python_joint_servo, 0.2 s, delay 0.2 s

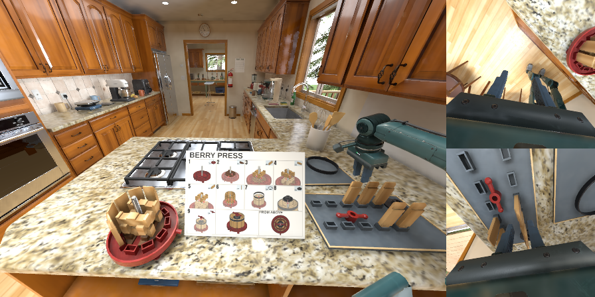R joints 102 84 -100 73 76 -95 -82, 374 -660 167, -8 -23 -97, 94 -34 1, 29. L joints 107 80 -84 105 -81 112 -145, 377 424 270, -1 2 -100, 15 -99 -2, 52. Torso joints 486. Base. Camera 116 -29 526, 83 -28 -48, -31 -95 0
right.servo_j([1.786, 1.471, -1.738, 1.282, 1.330, -1.653, -1.429])
right.gripper.move(0.029)
left.servo_j([1.867, 1.390, -1.474, 1.829, -1.421, 1.949, -2.526])
left.gripper.move(0.052)
torso.move(0.486)
base.move(0.000, 0.000, 0.000)

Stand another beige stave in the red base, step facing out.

right.servo_j([1.749, 1.471, -1.753, 1.290, 1.332, -1.610, -1.401])
